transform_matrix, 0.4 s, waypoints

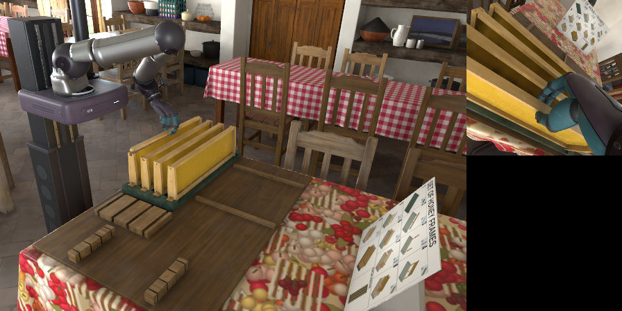R 239 279 937, 2 -3 -100, 100 -1 2, 14, tips 15 32 124, 24 61 125, 6 62 125, -10 43 56, -22 41 51. Base. Camera 1100 -802 1526, -41 79 -45, 88 48 5
matrix: 0.015 1.000 0.017 0.239 0.999 -0.014 -0.029 0.279 -0.029 0.018 -0.999 0.937; gripper: 0.014; thumb: 0.015 0.032 0.124; index: 0.024 0.061 0.125; middle: 0.006 0.062 0.125; ring: -0.010 0.043 0.056; little: -0.022 0.041 0.051
base: 0.000 0.000 0.000

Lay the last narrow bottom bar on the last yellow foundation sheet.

matrix: 0.015 1.000 0.023 0.239 1.000 -0.015 -0.010 0.279 -0.010 0.023 -1.000 0.931; gripper: 0.001; thumb: 0.016 0.047 0.119; index: 0.023 0.054 0.123; middle: 0.006 0.055 0.122
